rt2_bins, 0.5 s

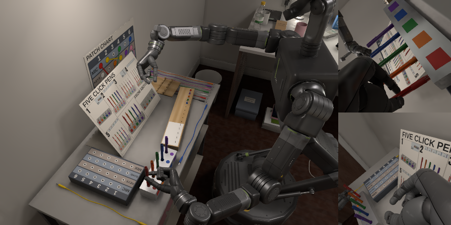R 629 92 1058, -44 72 -53, 89 42 -17, 4, tips 15 33 124, 16 61 125, 6 43 75, -10 40 66, -21 39 60. L 575 445 900, 99 -15 0, 15 99 1, 0, tips 15 -37 125, 16 -57 126, 6 -44 68, -10 -41 60, -21 -40 54. Base. Camera 441 916 1695, 10 -71 -70, -99 -14 0

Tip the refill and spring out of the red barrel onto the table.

0 128 128 128 128 128 128 244 128 128 128 128 128 128 128 128 128 128 128 128 128 128 128 127 129 158 124 128 132 255 128 128 128 128 128 128 128 128 128 128 128 128 128 128 128 128 128 128
